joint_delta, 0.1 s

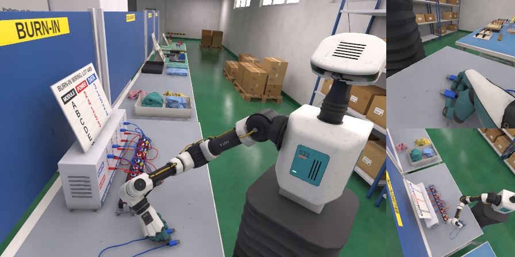R joints 2 47 88 95 -99 -49, 289 -349 849, -50 26 -82, 45 89 0, 13, tips 17 27 106, 17 67 107, 6 43 74, -10 40 66, -21 39 60. Torso joints 402. Base. Camera 732 95 1619, -69 -57 -44, -66 74 8

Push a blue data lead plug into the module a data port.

R505490488489496492495t500505500i500495500m500500500r500500500l500500500 B500500500
